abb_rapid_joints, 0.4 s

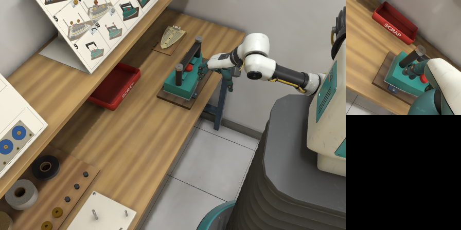R joints -21 20 134 3 -78 26, 327 -299 170, 0 0 -100, 98 -22 0, 96, tips 15 -12 123, 24 105 125, 6 106 125, -10 40 66, -21 39 60. Torso joints 457. Base. Camera 242 524 1035, 17 -59 -79, -96 -29 1
MoveAbsJ [-20.8,19.7,134.2,3.3,-77.7,25.7], vmax, fine, tool0;
g_MoveTo 96.0;
Set_thumb [15.5,-11.9,122.7];
Set_index [23.8,104.7,124.7];
Set_middle [6.5,106.4,125.2];
Set_ring [-10.1,40.0,66.0];
Set_little [-21.1,39.0,59.9];
Set_torso [457.2];
Set_base [0.0,0.0,0.0];

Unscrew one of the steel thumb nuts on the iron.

MoveAbsJ [-18.7,29.5,132.0,6.0,-79.5,39.0], vmax, fine, tool0;
g_MoveTo 72.9;
Set_thumb [15.0,6.3,124.4];
Set_index [23.8,91.8,125.4];
Set_middle [6.5,93.5,125.2];
Set_ring [-10.1,39.9,66.4];
Set_little [-21.6,38.9,59.6];
Set_base [0.0,-0.1,0.0];
